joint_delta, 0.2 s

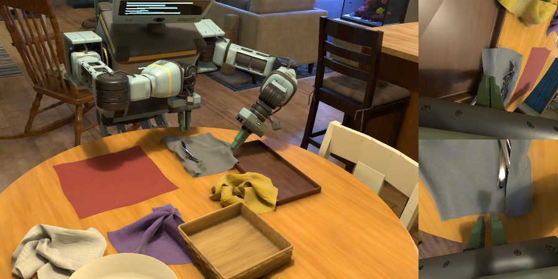R joints 125 7 -92 122 87 -89 116, 324 31 45, 6 0 -100, 0 -100 0, 14. L joints 110 47 -79 101 107 -61 46, 535 115 52, 0 -65 -76, 0 -76 65, 0. Torso joints 293. Base. Camera 1532 -611 717, -75 47 -47, 51 86 5

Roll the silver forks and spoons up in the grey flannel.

R507465500469489494504516 L500501500500500500499499 B500500500
